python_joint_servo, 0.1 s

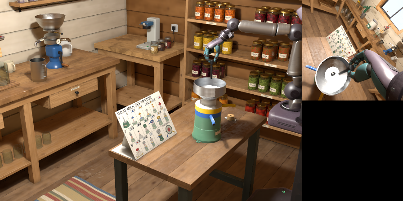R joints -21 6 5 79 7 58 -13, 491 247 509, 0 -1 -100, 80 61 0, 15, tips 15 32 124, 24 62 125, 5 61 125, -10 43 56, -22 41 51. Torso joints 685. Base. Camera -571 2201 1178, 57 -73 -39, -79 -61 0
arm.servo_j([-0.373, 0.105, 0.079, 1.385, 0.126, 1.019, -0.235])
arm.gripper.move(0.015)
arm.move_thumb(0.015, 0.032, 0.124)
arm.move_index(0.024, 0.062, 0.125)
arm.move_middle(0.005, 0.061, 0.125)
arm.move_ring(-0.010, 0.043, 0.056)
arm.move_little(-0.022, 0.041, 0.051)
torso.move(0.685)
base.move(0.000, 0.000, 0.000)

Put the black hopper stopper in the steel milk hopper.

arm.servo_j([-0.390, 0.115, 0.087, 1.390, 0.106, 0.999, -0.196])
arm.gripper.move(0.001)
arm.move_thumb(0.017, 0.055, 0.115)
arm.move_index(0.021, 0.050, 0.121)
arm.move_middle(0.006, 0.049, 0.120)
arm.move_little(-0.021, 0.041, 0.051)
